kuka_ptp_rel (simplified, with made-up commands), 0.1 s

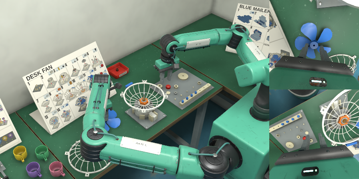R joints 101 29 -89 98 -79 95 -96, 573 -87 151, 0 0 -100, 24 97 1, 31. L joints 96 39 -98 85 95 -85 119, 670 235 46, 1 0 -100, -96 28 -1, 42. Torso joints 493. Base. Camera -218 899 1168, 54 -53 -65, -69 -72 1

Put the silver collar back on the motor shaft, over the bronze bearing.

R: PTP_REL {A1 -1.91, A2 2.50, A3 -0.27, A4 1.72, A5 -1.87, A6 -0.91, A7 -5.77}
L: PTP_REL {A1 -0.17, A2 0.00, A3 -0.07, A4 0.02, A5 -0.12, A6 0.19, A7 0.02}
SET_torso({t1 2.3})
